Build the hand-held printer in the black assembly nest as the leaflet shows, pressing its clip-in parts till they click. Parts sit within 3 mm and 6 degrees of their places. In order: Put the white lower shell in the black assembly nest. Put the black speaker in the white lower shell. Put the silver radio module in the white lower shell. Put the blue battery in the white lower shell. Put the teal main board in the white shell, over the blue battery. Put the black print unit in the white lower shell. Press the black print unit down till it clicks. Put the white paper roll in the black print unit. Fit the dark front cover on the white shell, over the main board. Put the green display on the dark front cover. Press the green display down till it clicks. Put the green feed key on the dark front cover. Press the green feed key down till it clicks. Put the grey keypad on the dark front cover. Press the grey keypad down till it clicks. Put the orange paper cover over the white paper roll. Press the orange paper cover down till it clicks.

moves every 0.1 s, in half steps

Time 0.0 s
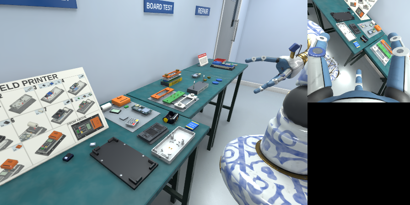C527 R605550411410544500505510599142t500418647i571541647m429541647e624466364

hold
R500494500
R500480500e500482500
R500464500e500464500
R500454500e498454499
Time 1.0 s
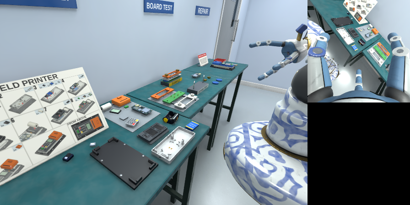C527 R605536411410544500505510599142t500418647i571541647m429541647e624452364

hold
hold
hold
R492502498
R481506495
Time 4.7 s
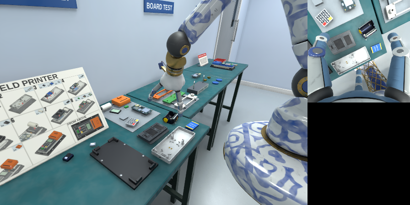C527 R520575407502593537600499495142t500418647i571541647m429541647e576459382

R504494410501520471500
R508494425503514474500
R507492442504510478500
R508492456503506482500e467508483
R505494472501504488500
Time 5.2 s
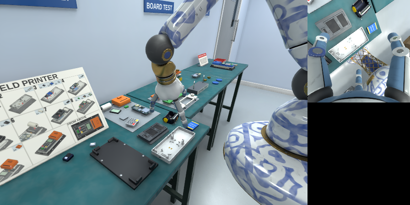C527 R522573388527588538596478482142t500418647i571541647m429541647e564462378

R502496484502502494500
hold
hold
R501502502
R499510502
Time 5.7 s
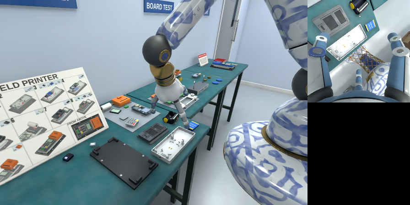C527 R522573386530587539595476481142t500418647i571541647m429541647e562462377

R500524500
R500548500498500499500
R500564500t500503500i498499500m502499500
R499554502t500508500i493496500m507496500
R500532500500500500500t500512500i490494500m510494500
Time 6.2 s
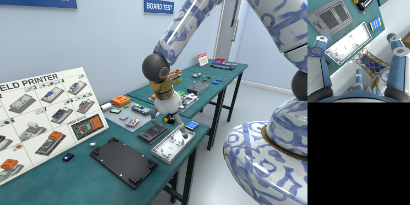C527 R522585386530587538595475481140t500422647i568539647m432539647e555468380

R500514500t500510500i491495500m509495500
Rt500508500i492496500m508496500
R500500500t500505500i497498500m503498500
Rt500501500i500500499m500500499
Rt500504501i487492501m513492501
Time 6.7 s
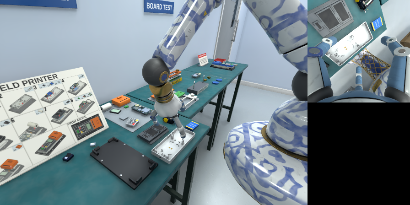C527 R523587386530587538595475481116t500435647i557533647m442533647e554470381

Rt500498500i499499500m501499500
Rt500503500i495497500m505497500
Rt500500499i505503499m495503499
R500500500
R501506502
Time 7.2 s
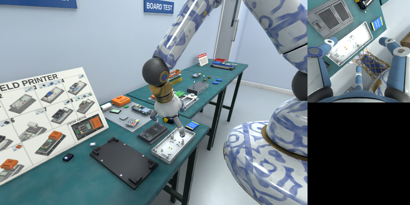C527 R522587386530588538595475481110t500436647i555531647m445531647e554470381

R505516503
R512538509
R519556515
R521564516
R519560515500498500500
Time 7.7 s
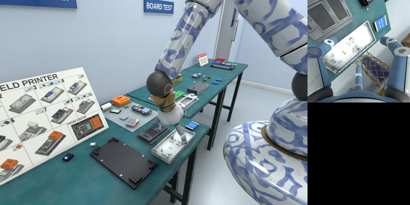C527 R526598389531587538595475481113t500436647i556532647m444532647e549475384

R515546512
R510530509
R508522508
R508522510
R506518508
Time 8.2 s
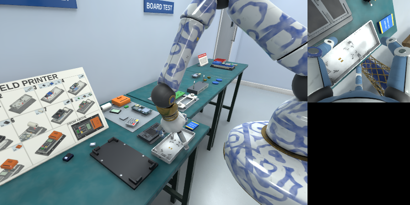C527 R529607392530587538595475482113t500436647i556532647m444532647e546481387

R503510505
hold
hold
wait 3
Rt500508500i495497500m505497500
Ri490494500m510494500
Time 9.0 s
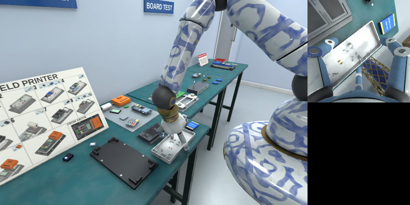C527 R529608393530587538595475482106t500440647i553531647m447531647e546481387

Rt500510500i490494500m510494500
Rt500499500i498499500m502499500
Rt500503500i497499500m504497500
Rt500506500i494497500m507495500
hold
Rt500511500i491495500m511492500
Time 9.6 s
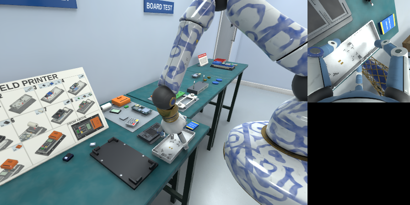C527 R529608393530587538595475482092t500443647i543525647m452529647e546481387

Rt500511499i493496499m511490499
Rt500511499
Rm510488499
R500494500t500508500i501500501m507489500
R500484500t500506500i504502501m505490500e512490503
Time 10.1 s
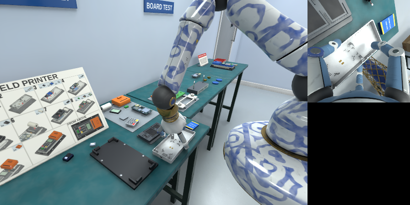C527 R529608393530587538595475482085t500445646i536521646m454530647e546481387

R495470497499494502500t500505500i505503501m503491500e519480499
R484456491496486501500t500504500i505503500m503493500
R461456483491468502500t500507500i501500500m506491500
R433470472485448502500t500510500i495497499m511489499
R413484462484432504500m511488499
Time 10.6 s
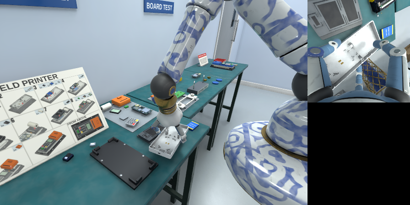C527 R521599389520590538597476506089t500445647i540523646m452529647e551475385

R404492458486422507500
R398492456490416508500m510488499
R398492456496416507500t500508500i501501501m508489500
R398494456502416509500t500507500i503502501m506491500e483514495
R398494456506416510500t500506500i505503501m505492500e481516495
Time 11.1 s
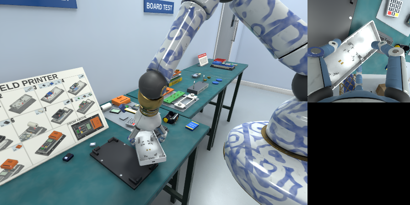C527 R496597379491593535573482566087t500445647i537521646m452529647e547477383

R403498459511422511500e475518491
R413508462514430510500t500509500i499499500m509490500
R436514470512448509500t500510499i495497499m511488499
R461514483509468506500
R484510491505484503500
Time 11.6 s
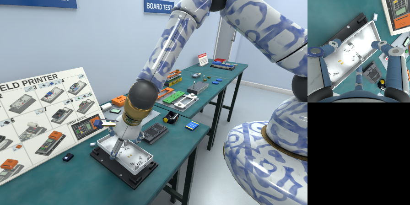C527 R473599369464588530522477595086t500445646i537521646m452529647e541482381

R494504498t500508500i501501500m508489500
R500500500499500502500t500507500i504502500m506491500
Rt500505500i505503500m505493500
Ri505503500m504494500
Rt500508500i501500500m508491500
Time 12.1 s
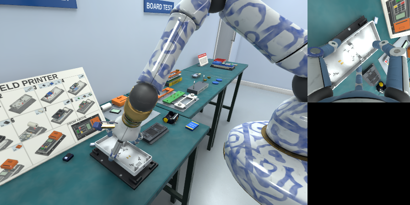C527 R472600369462588530521477595089t500445646i540523646m452529647e540483381

Rt500510500i496498500m511489499
Ri495497500m512488499
Rm511488499
R500502500500498500500
R499506502500496500500t500508500i501501500m508490500
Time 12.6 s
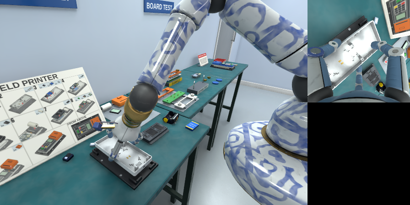C527 R472600369462588529520477595086t500445647i536521646m452529646e540483381

R501506504500496500500t500506500i504502500m506491500
R501504502t500505500i505503500m504493500
R500506500
R500510500t500509500i499499500m509490500
R500514500t500510500i495497500m511488500
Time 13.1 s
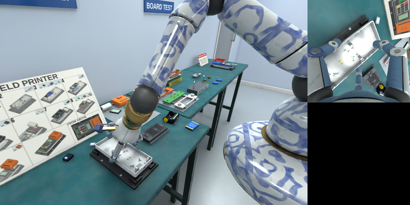C527 R472603369461588529518477595089t500445647i540523646m452529647e539484381

R500516500
R500516500m511488499
R500514500
R500510500t500509499i501501500m509490499
R500504500t500507500i503502500m507491500
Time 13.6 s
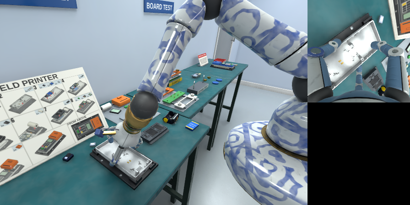C527 R472606369462588529518477595086t500445647i536521646m452529646e538487382

Rt500506500i505503500m504492500
R500500500t500505500i505503500m504493500
Rt500507500i501501500m506491500
Rt500510500i496498500m510489500
Rm511488499
hold
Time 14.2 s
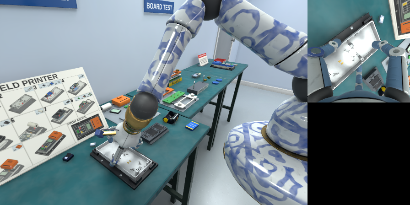C527 R472606369462588529518477595087t500445647i538522646m452529647e537487382

hold
Rm509489500
Rt500508500i502501500m507490500
Rt500504500i501501500m504495500
Rt500499500i499500500m501500500
Ri501500500m499500500
Rt500499500i501501500m499500500
Rt500498500i503501500m498500500
Rt500497500i503502500m497501500
Rt500492500i511506500m492503500
Rt500494500i515508500
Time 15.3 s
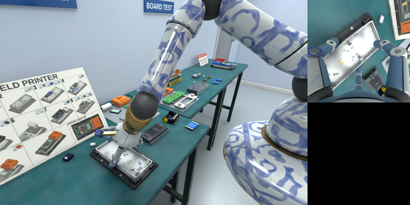C527 R472606369461588529518477595102t500437647i545526647m446532647e537487382

Rt500498500i512507500m497501500
Rm501499500
Rt500502500
hold
Rm501499500
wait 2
R500492500
R500482500
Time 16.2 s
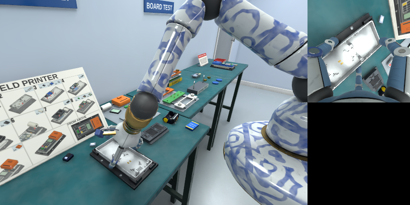C527 R472606369461588529518477596109t500438647i554531646m446532647e538487382

R502466501
R502454501
R500460500
R500474500e514486504
R500488500e509496506
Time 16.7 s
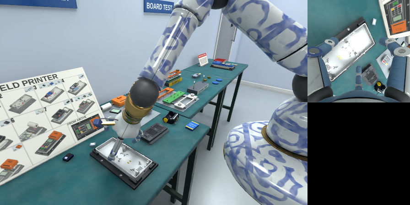C527 R472597369461588529518477596109t500438647i554531646m446532647e542480381

Re503500503
hold
hold
B502501500
B508506500
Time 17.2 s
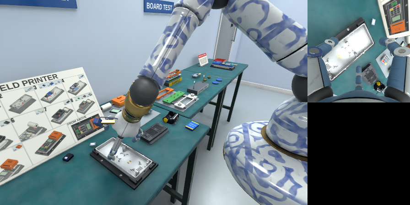C527 R472596369461588529518477596109t500438647i554531646m446532647e542480381

B516512500
B525519500
B532523500
B536526501
B538528501
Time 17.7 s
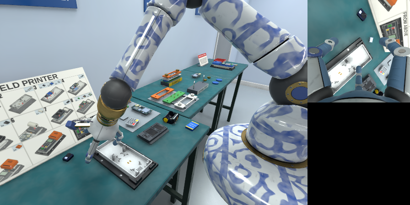C527 R453596364461588529518477596109t500438647i554531646m446532647e526480377

B539529500
B537527500
B533524500
B526519500
B518514500
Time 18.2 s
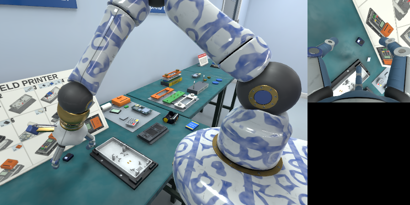C527 R433597359462588529518477596109t500438647i554531646m446532647e503480371

B510508501
hold
hold
hold
hold
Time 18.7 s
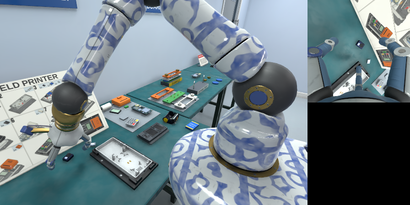C527 R430596358461588529518477596109t500438647i554531646m446532647e500480370

hold
R500490500
R500482500
R499480502494506498500
R500484506487514494500
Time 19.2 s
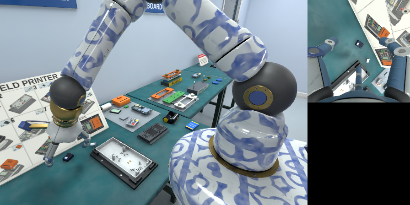C527 R430593358463589527521479596109t500438647i554531646m446532647e502479370

R498496514478528490500
R497506520467542485500
R496514524460554479500
R493516525459560475500
R494516523466556474500
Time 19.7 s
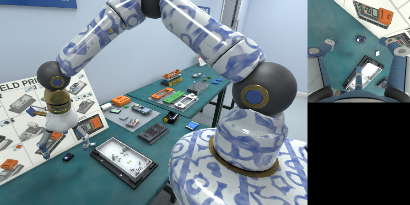C527 R430596363489599509560500580109t500438647i554531646m446531647e502487380

R497514520473546476500t500502500i497498500m502498500
R499508510486530484500t500508500i492496500m507496500
R500504506494516492500t500511500i489494500m511494500
R499502502497506497500t500509500i489494500m511494500
Rt500506500i490494500m511494500
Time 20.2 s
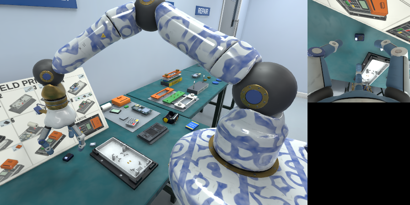C527 R430598365500600500574500567086t500448647i543525646m456526647e499495383

Rt500504500i490494500m510494500
Rt500505500i490494500m510494500
Rt500508500i491495500m509494500
Rt500512500i496497500m504497500
Rt500512500i497498500m504498500
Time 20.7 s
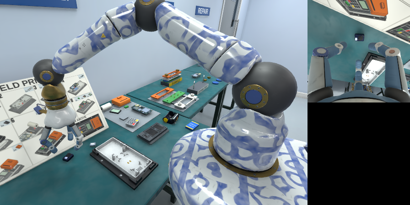C527 R430598365500600499574500567057t500461647i530518647m469518647e499495383

Rt500503499i495497499m506497499
Rt500502500i499499500m502499500
Rt500503500i498499500m502499500
Rt500507499i495497499m505497499
Rt500501500i501500500m500501500
